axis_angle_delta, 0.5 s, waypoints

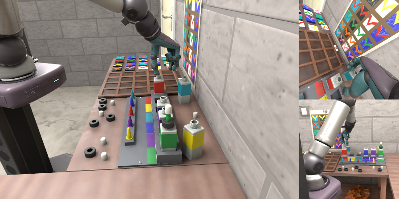R 602 151 125, 4 -4 -100, 55 83 -1, 56, tips 15 11 124, 24 82 125, 6 82 125, -10 41 65, -21 40 59. Base. Camera 797 -510 370, -32 82 -47, 94 34 -4

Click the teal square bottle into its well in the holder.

position: 3.9 0.8 0.2; rotation: -0.02 -0.07 1.00 35.4; thumb: 0.0 0.0 0.0; index: 0.0 0.0 0.0; middle: 0.0 0.0 0.0; ring: 0.0 -0.1 0.1; little: 0.0 -0.1 0.1
base: 0.0 0.0 0.0
